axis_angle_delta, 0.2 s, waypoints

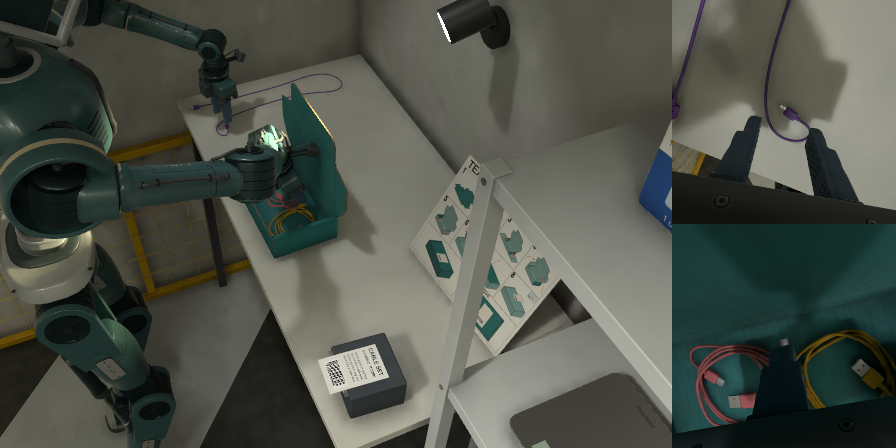R 526 5 855, 35 0 -94, 1 -100 0, 0. L 449 362 867, 1 0 -100, 25 -97 0, 41. Base. Camera 124 -1141 2072, 27 62 -73, 92 -40 0

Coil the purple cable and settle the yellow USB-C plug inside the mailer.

right position: 0.0 0.0 0.0
left position: -0.1 0.0 0.0; rotation: 0.01 0.02 -1.00 28.5; gripper: 4.5
base: 0.0 0.0 0.0
